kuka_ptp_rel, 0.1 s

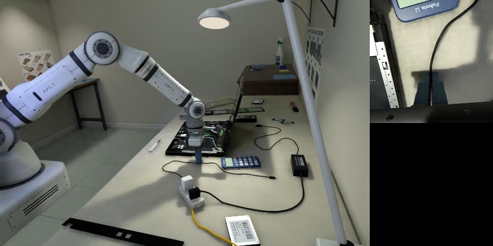R joints 56 54 83 0 43 29, 410 -519 12, 0 0 -100, -100 -8 0, 3. Torso joints 454. Base. Camera -424 -766 505, 88 31 -35, 30 -95 -9

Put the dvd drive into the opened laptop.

GRIP(5.2)
